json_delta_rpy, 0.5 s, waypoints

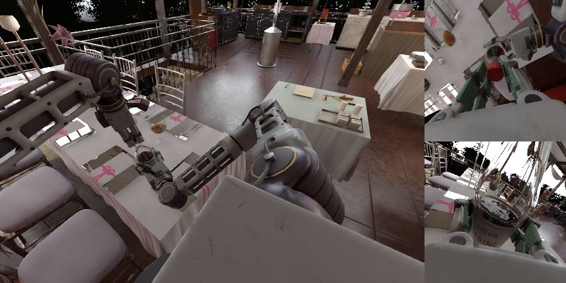R 557 -368 156, 93 -36 -5, -34 -92 16, 68. L 512 -321 328, 19 -24 -95, -87 40 -27, 29. Camera 71 -78 682, 38 -65 -66, -86 -51 0

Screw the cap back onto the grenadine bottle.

{"right": {"position": {"x": -0.6, "y": 0.9, "z": 3.3}, "rotation": {"roll": -0.4, "pitch": -0.2, "yaw": 0.0}, "grip": 0.52}, "left": {"position": {"x": 0.4, "y": 0.5, "z": -3.3}, "rotation": {"roll": 5.8, "pitch": -5.2, "yaw": -24.0}, "grip": 0.00}}
